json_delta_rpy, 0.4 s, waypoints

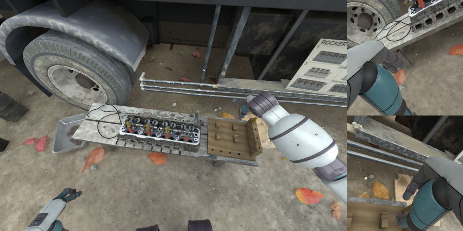R 672 -457 557, 4 -3 -100, 78 -62 5, 16, tips 21 32 153, 23 84 154, 9 54 93. L 282 423 493, 0 0 -100, -100 0 0, 119, tips 21 13 152, 30 -130 154, 6 -130 154. Base. Head -6 55. Camera 257 -7 1188, 57 -6 -82, -10 -100 0

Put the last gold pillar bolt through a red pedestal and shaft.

{"right": {"position": {"x": 6.3, "y": -93.0, "z": -14.3}, "rotation": {"roll": -0.7, "pitch": -0.3, "yaw": -6.4}, "thumb": {"thumb_x": -0.3, "thumb_y": 0.0, "thumb_z": 0.0}, "index": {"index_x": -0.1, "index_y": -0.2, "index_z": 0.0}, "middle": {"middle_x": 0.0, "middle_y": 0.1, "middle_z": 0.2}}}
